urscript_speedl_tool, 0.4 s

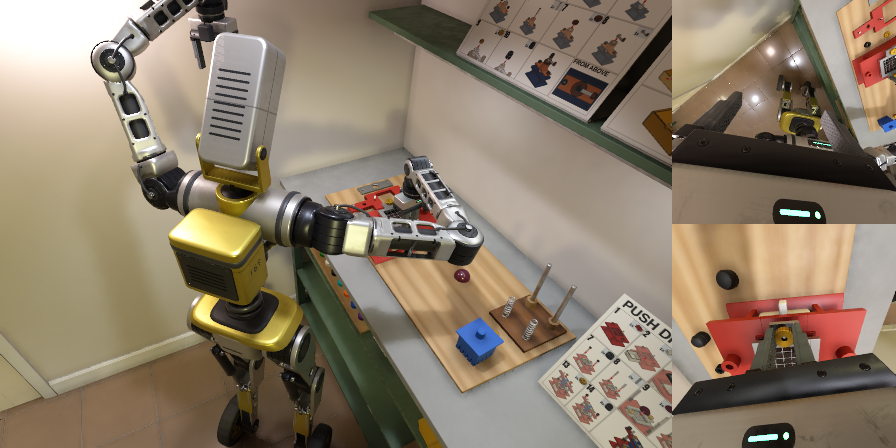R 230 858 970, 0 100 0, -85 0 -53, 23. L -306 419 1104, 0 100 0, 93 0 -36, 110. Base. Camera 987, 0 66 75, 100 0 0

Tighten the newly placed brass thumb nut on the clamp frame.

speedl(in_tool([0.006, -0.004, 0.000, 0.00, 0.01, -0.01]), a=5) # right
rq_move(170) # right
speedl(in_tool([0.000, 0.000, 0.000, 0.00, 0.00, 0.00]), a=5) # left
rq_move(0) # left
set_base([0.000, 0.000, 0.000])
